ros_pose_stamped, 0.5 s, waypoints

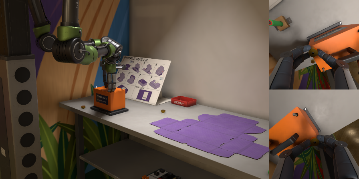R 383 -63 946, 0 0 -100, -48 -88 0, 14, tips 0 -17 144, 12 15 146, -12 15 146. L 462 62 945, 0 0 -100, -50 -86 0, 16, tips 0 17 144, 12 -17 146, -12 -16 146. Base. Camera -584 -1236 1285, 68 70 -22, 72 -70 1
right_pose: {position: {x: 0.3831, y: -0.0632, z: 0.9460}, orientation: {x: 0.969, y: -0.245, z: 0.000, w: 0.001}}
right_gripper: {position: 0.0145}
right_thumb: {thumb_x: 0.0000, thumb_y: -0.0166, thumb_z: 0.1443}
right_index: {index_x: 0.0115, index_y: 0.0153, index_z: 0.1461}
right_middle: {middle_x: -0.0115, middle_y: 0.0147, middle_z: 0.1461}
left_pose: {position: {x: 0.4617, y: 0.0617, z: 0.9449}, orientation: {x: 0.965, y: -0.261, z: 0.000, w: 0.001}}
left_gripper: {position: 0.0162}
left_thumb: {thumb_x: 0.0000, thumb_y: 0.0166, thumb_z: 0.1444}
left_index: {index_x: 0.0115, index_y: -0.0173, index_z: 0.1463}
left_middle: {middle_x: -0.0115, middle_y: -0.0163, middle_z: 0.1465}
base: {forward: 0.0000, left: 0.0000, turn_left: 0.000}

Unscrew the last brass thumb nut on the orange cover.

right_pose: {position: {x: 0.3817, y: -0.0633, z: 0.9463}, orientation: {x: 0.972, y: 0.237, z: -0.001, w: 0.002}}
right_gripper: {position: 0.0000}
right_thumb: {thumb_x: 0.0000, thumb_y: -0.0098, thumb_z: 0.1424}
right_index: {index_x: 0.0115, index_y: 0.0098, index_z: 0.1440}
right_middle: {middle_x: -0.0115, middle_y: 0.0092, middle_z: 0.1440}
left_pose: {position: {x: 0.4635, y: 0.0615, z: 0.9453}, orientation: {x: 0.976, y: 0.218, z: -0.003, w: -0.002}}
left_gripper: {position: 0.0000}
left_thumb: {thumb_x: 0.0000, thumb_y: 0.0057, thumb_z: 0.1397}
left_index: {index_x: 0.0115, index_y: -0.0068, index_z: 0.1427}
left_middle: {middle_x: -0.0115, middle_y: -0.0068, middle_z: 0.1427}
base: {forward: 0.0004, left: 0.0000, turn_left: 0.000}
